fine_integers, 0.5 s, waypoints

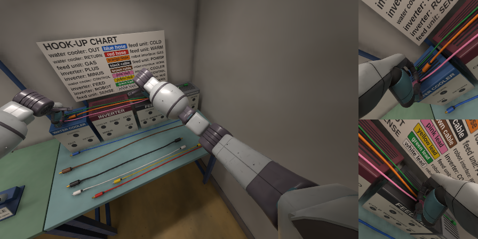R 886 17 227, 14 -27 -95, 97 25 8, 1, tips 25 42 132, 30 72 135, 9 56 78. L 757 518 227, 0 30 -95, -96 -25 -8, 0, tips 23 -43 133, 29 -73 136, 9 -55 79. Base. Camera 131 -17 736, 70 -15 -69, -21 -98 0
88614,1696,22665,17620,22463,-1768,146,2469,4249,13227,2966,7250,13528,872,5622,7812,75667,51841,22674,-22968,17491,2702,33,2345,-4315,13254,2901,-7297,13613,881,-5479,7891,0,0,0

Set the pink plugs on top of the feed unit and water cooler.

88501,1576,21242,17594,22442,-1650,0,2550,5359,12788,2905,6032,12918,873,5621,7717,75625,51718,21331,-22919,17464,2648,0,2701,-6271,12177,3060,-5247,12353,881,-5481,7882,-11,8,0
